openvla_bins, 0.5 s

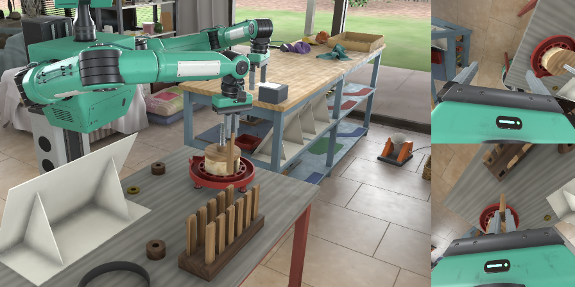R 47 -31 1284, -2 91 41, -92 15 -37, 11. L 164 -236 1664, -2 92 40, -44 35 -83, 110. Base. Camera 768, 2 -91 -41

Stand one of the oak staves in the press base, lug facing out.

119 101 149 130 60 98 1 128 128 128 128 128 128 255 128 128 128
